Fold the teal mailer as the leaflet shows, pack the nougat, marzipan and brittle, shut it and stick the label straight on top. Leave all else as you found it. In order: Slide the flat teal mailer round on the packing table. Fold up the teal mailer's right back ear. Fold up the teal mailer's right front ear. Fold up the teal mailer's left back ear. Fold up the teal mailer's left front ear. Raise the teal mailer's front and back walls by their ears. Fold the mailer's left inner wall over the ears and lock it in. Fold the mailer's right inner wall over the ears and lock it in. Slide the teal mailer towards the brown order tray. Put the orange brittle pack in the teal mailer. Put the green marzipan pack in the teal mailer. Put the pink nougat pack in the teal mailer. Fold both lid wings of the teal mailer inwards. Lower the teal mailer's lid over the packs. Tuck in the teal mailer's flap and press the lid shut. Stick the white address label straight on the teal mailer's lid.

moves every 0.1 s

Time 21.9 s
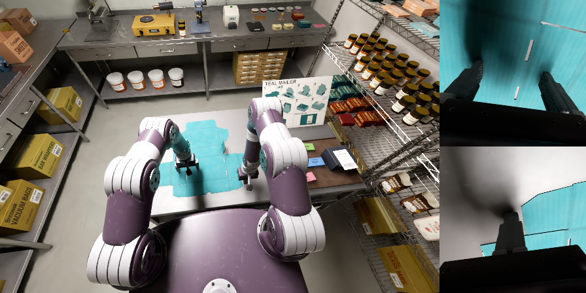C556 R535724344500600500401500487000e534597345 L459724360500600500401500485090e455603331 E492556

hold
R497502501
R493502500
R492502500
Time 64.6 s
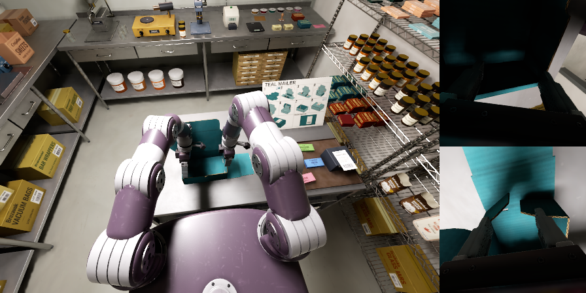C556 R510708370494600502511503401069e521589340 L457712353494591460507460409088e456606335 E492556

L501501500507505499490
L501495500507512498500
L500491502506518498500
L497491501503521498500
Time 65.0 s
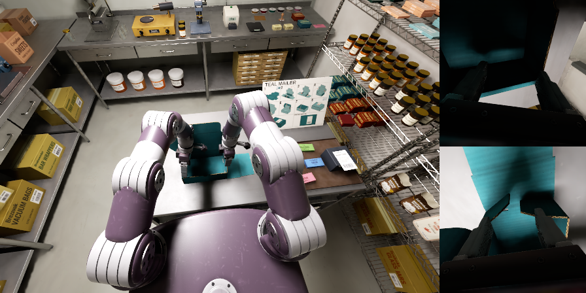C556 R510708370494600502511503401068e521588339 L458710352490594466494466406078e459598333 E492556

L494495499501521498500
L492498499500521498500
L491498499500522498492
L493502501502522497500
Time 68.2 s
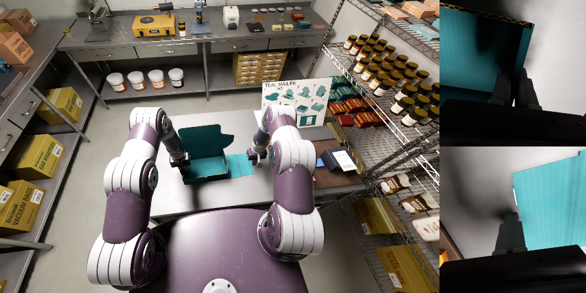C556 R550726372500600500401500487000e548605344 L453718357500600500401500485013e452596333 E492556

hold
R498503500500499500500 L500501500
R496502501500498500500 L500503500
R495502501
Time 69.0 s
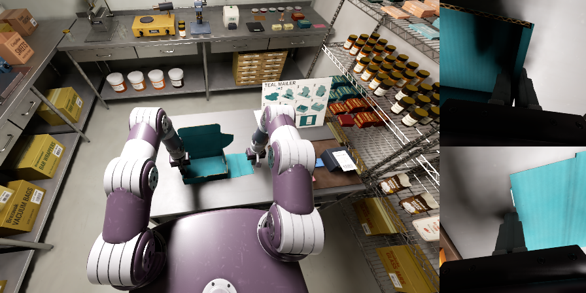C556 R549726372501600500401501486000e546604344 L453718357500600500401500485013e451596332 E492556

R494483498 L500503498
R491478497
R488475497
R483475496
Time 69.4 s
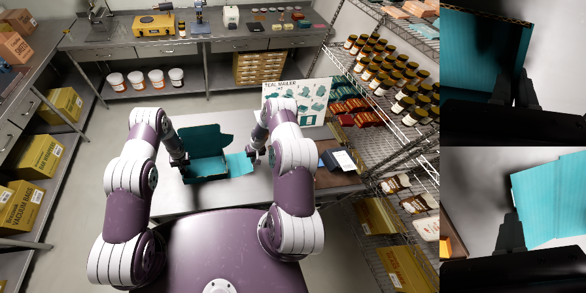C556 R546717372501600501401501486000e544596342 L453718357500600500401500485013e451596332 E492556

R478477495
R473482494
R474488495
R498495498
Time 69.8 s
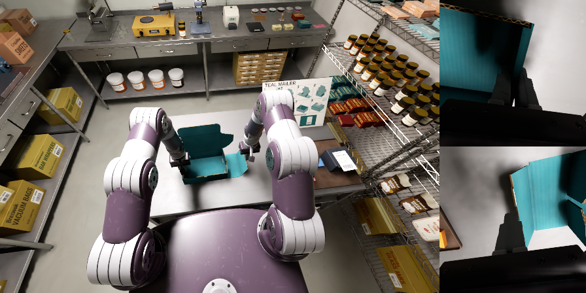C556 R537709371501600501401501486000e538588340 L453718357500600500401500485013e451596332 E492556

R524502503
R538514506
R539525506
R525534503
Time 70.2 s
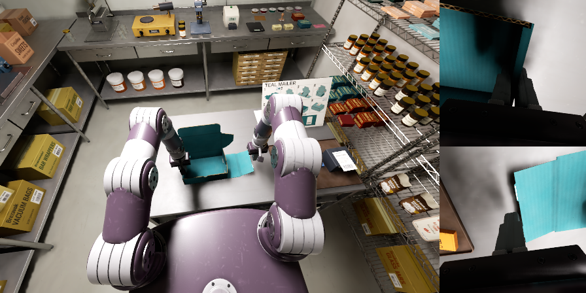C556 R551715372500600500401500486000e548594342 L453718357500600500401500485013e451596332 E492556

R508536501
R497525499
R491511498
R489501497
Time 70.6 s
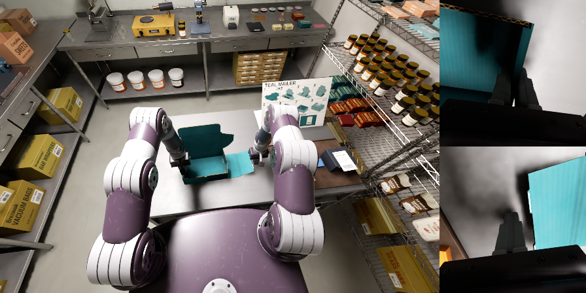C556 R552726372500600500401500486000e548605343 L453718357500600500401500485013e451596332 E492556

R489493498
R488482498
R485473497
R480472496
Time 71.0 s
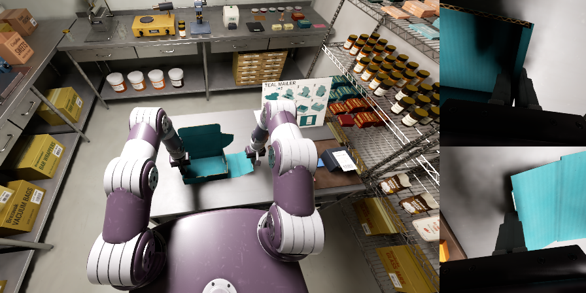C556 R546719372500600500401500486000e544598343 L453718357500600500401500485013e451596332 E492556

R475476495
R470484494
R469492494
R480498496
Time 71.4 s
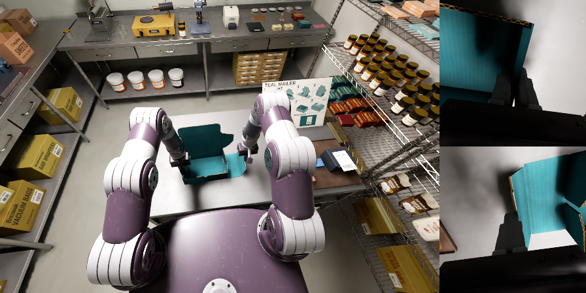C556 R534712370501600500401501486000e536591341 L453718357500600500401500485013e451596332 E492556

R493500498
hold
R500500499
hold
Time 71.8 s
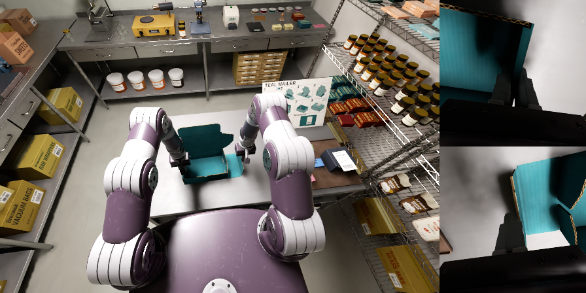C556 R533712370500600500401500486000e535591340 L453718357500600500401500485013e451596332 E492556

R498500499500500500514
R492500498
R488503497500500500526
R499513499
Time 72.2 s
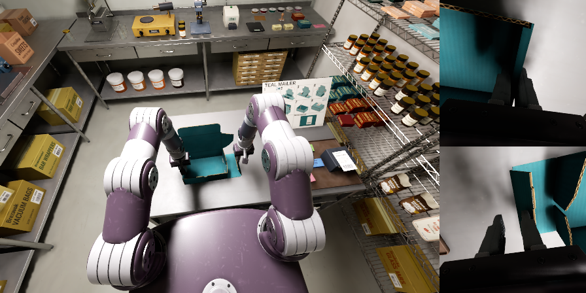C556 R530712369500600500401500486040e533591340 L453718357500600500401500485013e451596332 E492556

R515523502
R523528503
R522529503
R512521501
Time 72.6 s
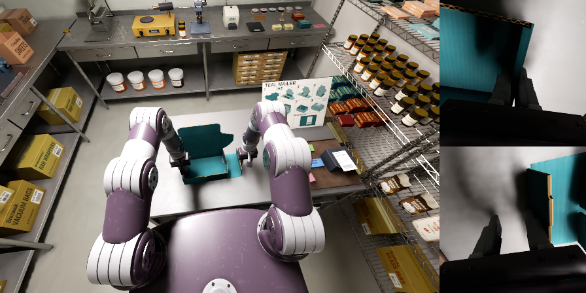C556 R538724370500600499401500486039e538602343 L453718357500600500401500485013e451596332 E492556

R501510500
R493502499
R490500498
R492499498
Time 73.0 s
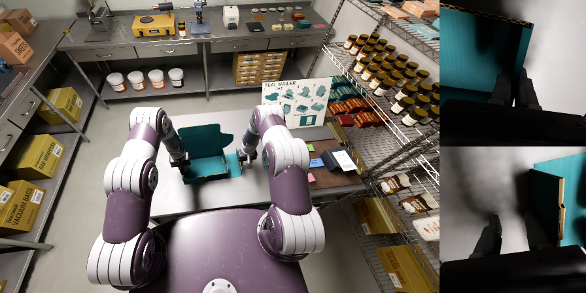C556 R537726371500600500401500486039e537605343 L453718357500600500401500485013e451596332 E492556

R495499499
R496496499
R496493499500500501500
R496488499500500503500
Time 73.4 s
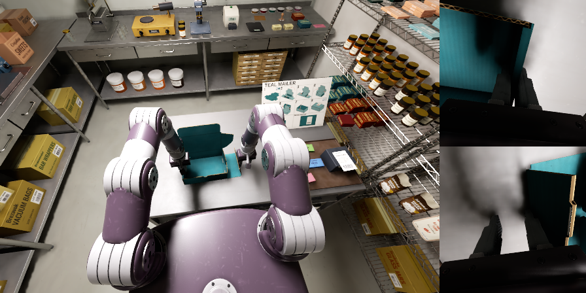C556 R536725370500600500401500485038e537603343 L453718357500600500401500485013e451596332 E492556

R494484498499500506500
R491480498498500509500
R487477497498501511500
R481477496498501511500
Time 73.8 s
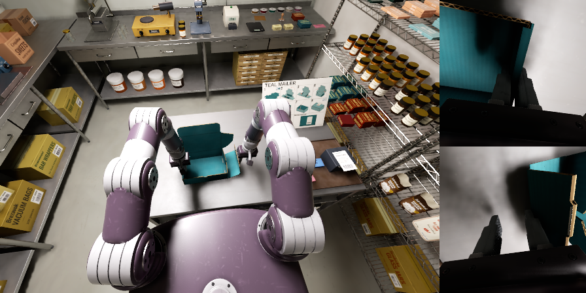C556 R533717370488599498402488486039e540596342 L453718357500600500401500485013e451596332 E492556

R476480495498500510500
R469487494499500508500
R466493494499500507500
R477497496
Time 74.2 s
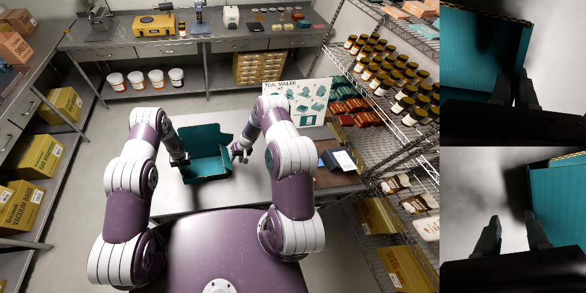C556 R520711368476597497404476486039e536592340 L453718357500600500401500485013e451596332 E492556

hold
hold
hold
R516504503499500504500
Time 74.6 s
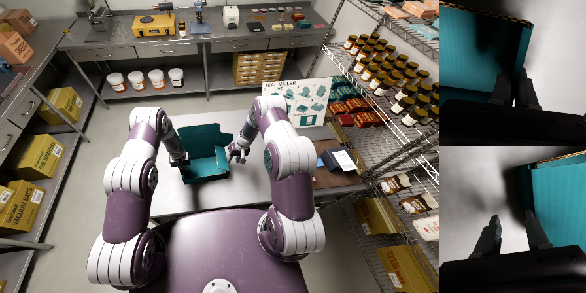C556 R518711368475597496404475486039e535592340 L453718357500600500401500485013e451596332 E492556

R532508506499500506500
R537512506499500508500
R533513505499500509506
R516505502499501510500
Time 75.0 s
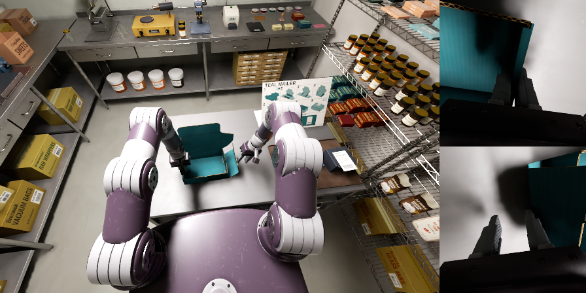C556 R533716370463593494408463486041e550601341 L453718357500600500401500485013e451596332 E492556

R499496499499501510513
R486493497498500513500
R478495496497500516504
R470497494497500516500
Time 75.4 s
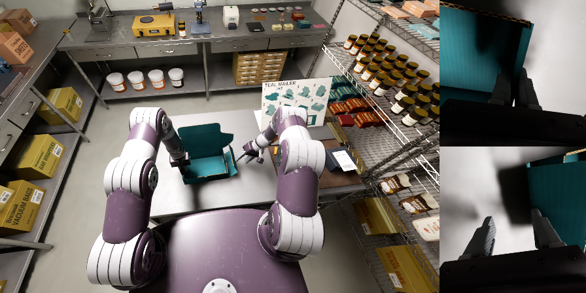C556 R529714370445583492417445488058e554605341 L453718357500600500401500485013e451596332 E492556

R464497493498500513500
R468492493499500507500
R473489494
R475486495500500495500
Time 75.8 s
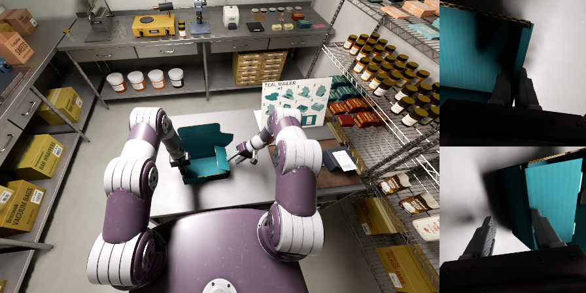C556 R516710368435575491425434489058e550605341 L453718357500600500401500485013e451596332 E492556

R476487495501500489496
R479494495503500483500
R483501495504499478486
R491503497503499476500
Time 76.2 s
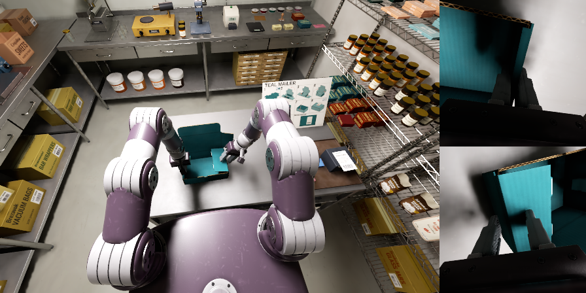C556 R507707366455589494412455487041e535594339 L453718357500600500401500485013e451596332 E492556

R499504499503500477489
R503505500504500480500
R505506500503500481491
R504507500503500483500
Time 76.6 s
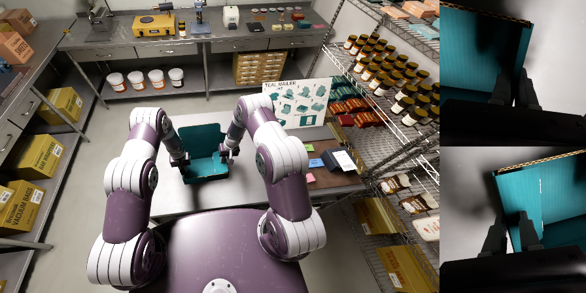C556 R508709367486599498402485486023e523589338 L453718357500600500401500485013e451596332 E492556

R503508500503500485490
R503508500501500491478
R503507500500500496500
R503507500
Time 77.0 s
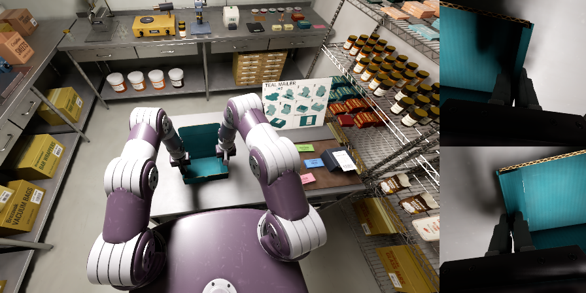C556 R509710367500600500401500486011e518590338 L454718358500600501401500485013e452596333 E492556

hold
hold
R505507500500506497518
R507507499501513493535
